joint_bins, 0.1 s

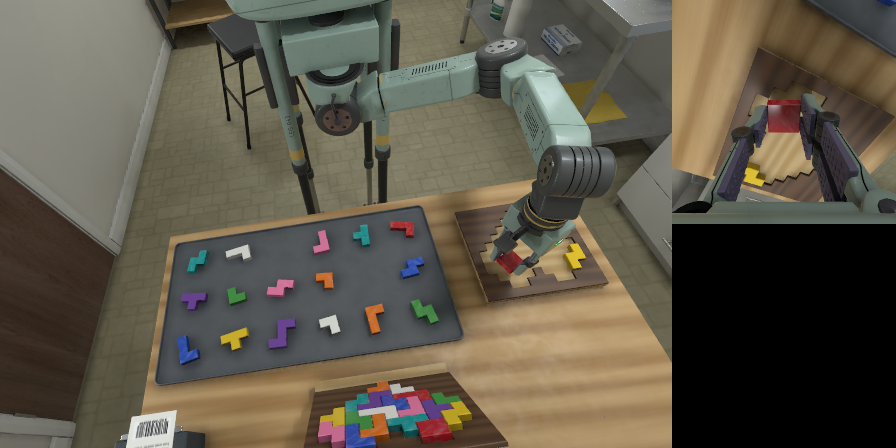R joints -79 104 78 93 74 101 49, 669 263 78, 0 -1 -100, -91 -41 1, 35. Torso joints 589. Base. Camera 942 -56 704, -56 0 -83, 14 98 -10

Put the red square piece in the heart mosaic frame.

129 126 131 113 134 128 165 55 129 128 128 128
